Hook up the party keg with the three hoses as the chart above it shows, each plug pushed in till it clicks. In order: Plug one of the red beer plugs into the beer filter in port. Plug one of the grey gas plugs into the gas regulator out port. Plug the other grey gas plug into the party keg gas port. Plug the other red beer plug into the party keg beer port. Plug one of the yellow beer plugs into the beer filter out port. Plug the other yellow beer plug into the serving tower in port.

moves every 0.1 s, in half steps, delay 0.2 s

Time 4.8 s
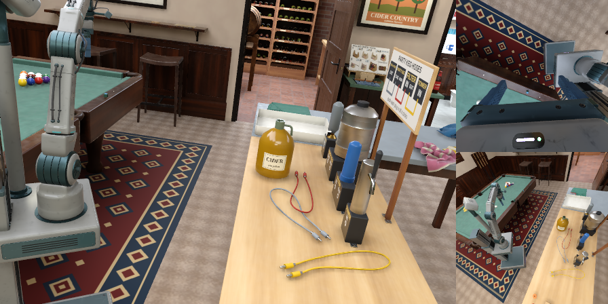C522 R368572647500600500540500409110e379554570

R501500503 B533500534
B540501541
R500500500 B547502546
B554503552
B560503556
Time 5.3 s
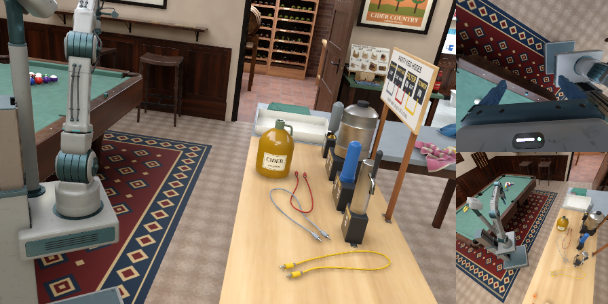C522 R373572655500600500550500413110e391554580

B565504558
B568504561
B570505563
B571505563
B572505562
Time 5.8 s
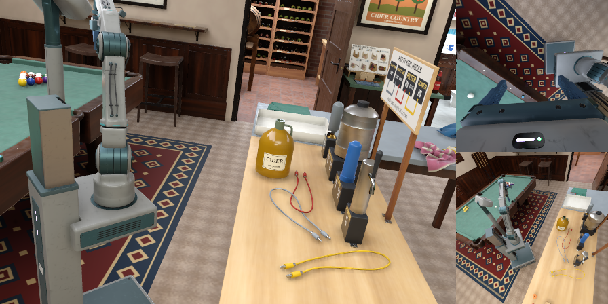C522 R378572671500600500567500425110e412554601

B571505559
B568505557
B564505553
B559504548
B554504542
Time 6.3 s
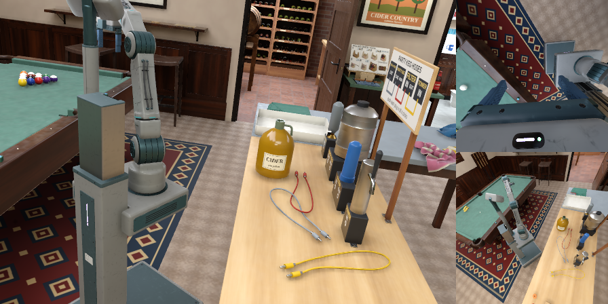C522 R380572688500600500582500442110e428554627

B547503537
B540502531
B531502523
B523502517
R501498498 B514501510
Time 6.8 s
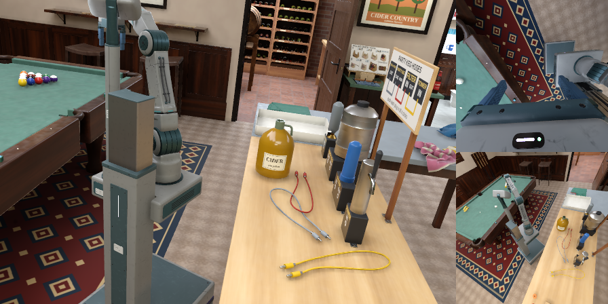C522 R379572700500600500589500454110e435554646

hold
B501501495
R499500497 B502501489
B505501480
B507501470
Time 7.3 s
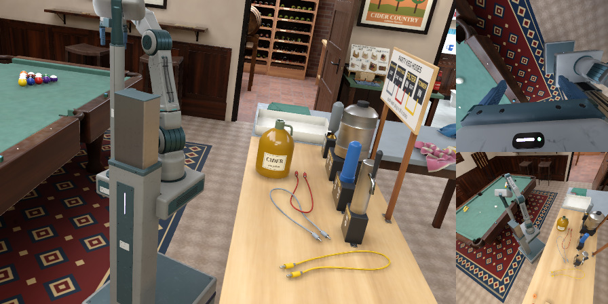C522 R381572703500600500589500454110e437554650

R502500501 B508501460
R504500501 B510501453
B512501445
B513500437
B514500428
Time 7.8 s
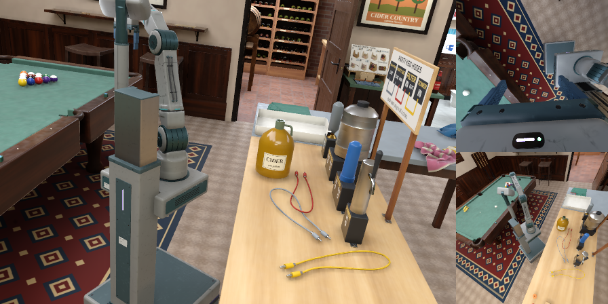C522 R396572716500600500582500443110e445554655

B516500423
B517500419
R502500501 B518500413
B519499409
B520499406
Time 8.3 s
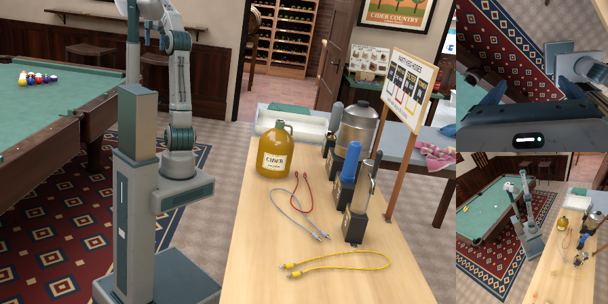C522 R429572733500600500565500424110e460554661

B520499405
B519499405
B519499405
B519499407
B519499410
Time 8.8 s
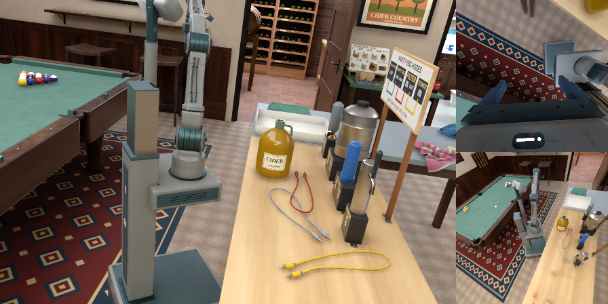C522 R468572741500600500541500409110e476554664

B519499414
B518499418
B516499423
B514499429
B513499437
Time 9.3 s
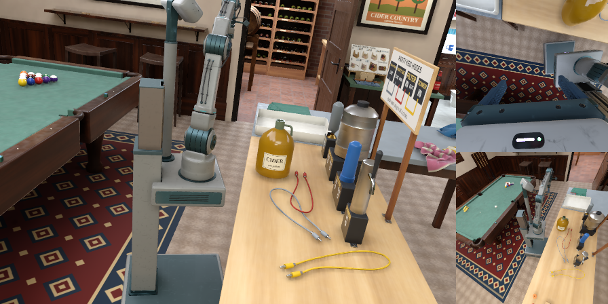C522 R513572737500600500510500401110e498554661

B512499445
B511499454
B509499463
R497498501 B506500472
B504500481
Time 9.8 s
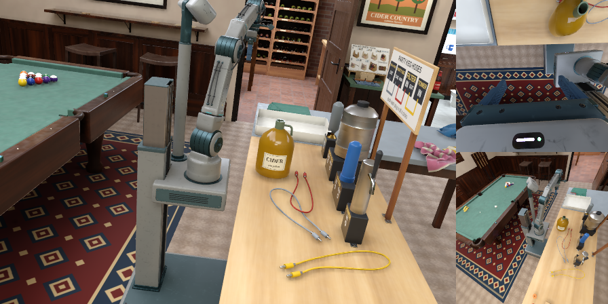C522 R537572728500600500492500400110e509554656

B503500491
R498500499
hold
hold
R500500500
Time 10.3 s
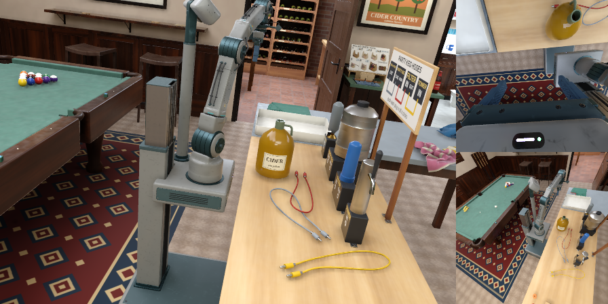C522 R542572726500600500488500401110e511554655

hold
hold
hold
hold
R516506497500496500491
R536516493500492500473
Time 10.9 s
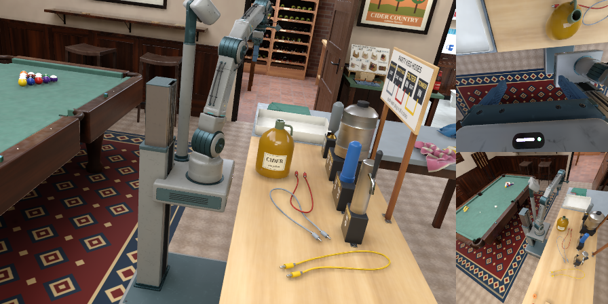C522 R541572726500600500488500401110e511554655

R564530485499488502500
R585540479501484503483
R598550471501478503500
R600554465499474502487
R599558461499472502500
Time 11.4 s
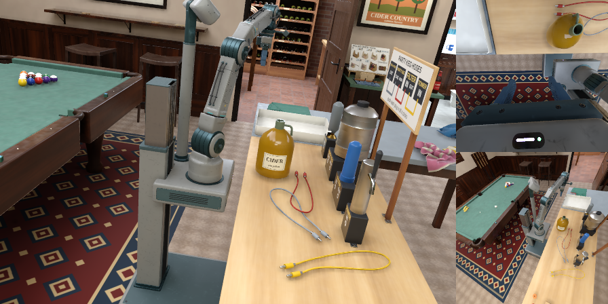C522 R556579723498600500499500400066e516555653

R596560458499470502492
R591564452500468500500
R588566449501466498493
R585568446501464496500
R580572442502464494496
